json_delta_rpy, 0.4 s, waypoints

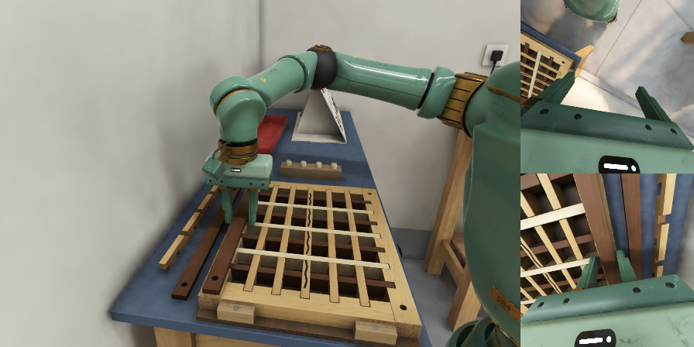R 592 -185 37, 0 0 -100, 94 -34 0, 34. L 356 206 221, 0 0 -100, 0 100 0, 110. Base. Camera 644 323 361, -16 -89 -42, -98 17 0

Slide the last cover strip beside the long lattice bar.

{"right": {"position": {"x": 0.4, "y": 0.2, "z": 0.1}, "grip": 0.00}, "base": {"forward": 0.2, "left": 0.1, "turn_left": 0.0}}
